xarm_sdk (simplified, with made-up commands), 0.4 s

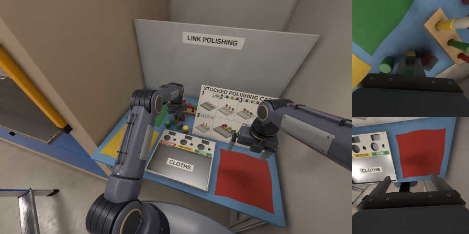R 400 -141 223, 0 0 -100, 0 -100 0, 110. L 650 229 38, 0 0 -100, 63 -78 0, 21. Base. Camera 49 26 718, 65 22 -73, 32 -95 0
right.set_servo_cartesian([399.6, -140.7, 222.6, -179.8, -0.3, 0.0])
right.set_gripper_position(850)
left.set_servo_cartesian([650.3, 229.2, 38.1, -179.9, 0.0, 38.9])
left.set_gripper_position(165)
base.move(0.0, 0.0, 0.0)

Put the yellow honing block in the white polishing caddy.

left.set_servo_cartesian([649.7, 228.2, 74.2, -179.9, -0.1, 38.9])
left.set_gripper_position(0)
